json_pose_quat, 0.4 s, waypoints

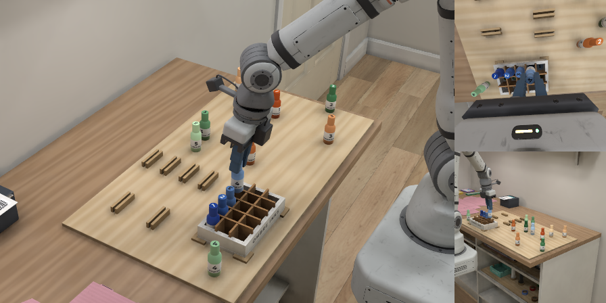R 429 198 133, 15 1 -99, 4 -100 0, 16. Camera -103 1093 894, 43 -69 -58, -84 -55 3
{"arm": {"position": [0.429, 0.198, 0.133], "rotation": [0.002, -0.997, -0.021, -0.078], "gripper": 0.016}}

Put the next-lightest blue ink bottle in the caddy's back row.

{"arm": {"position": [0.429, 0.198, 0.129], "rotation": [0.003, -0.997, -0.022, -0.078], "gripper": 0.000}}
